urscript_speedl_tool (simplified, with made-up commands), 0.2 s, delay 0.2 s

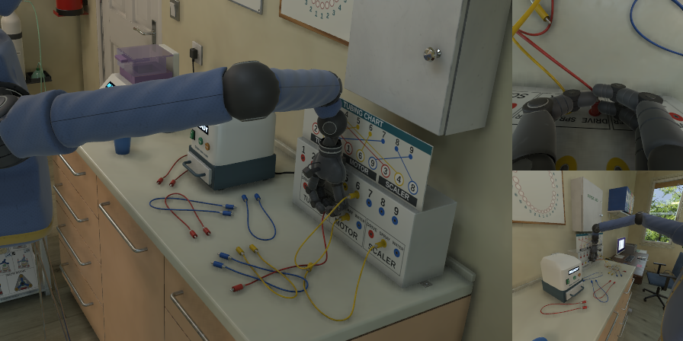R 240 925 1681, 4 100 3, -52 -1 85, 0, tips 0 -14 159, 15 2 158, -15 11 160. Base. Camera 1909, 2 44 90, 100 -5 0

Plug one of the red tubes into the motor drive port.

speedl(in_tool([-0.007, -0.001, -0.001, 0.00, 0.00, 0.00]), a=5)
rq_move(238)
set_thumb([0.000, -0.049, 0.021])
set_index([0.000, 0.060, 0.011])
set_middle([0.000, 0.051, 0.011])
set_base([0.000, 0.000, 0.00])
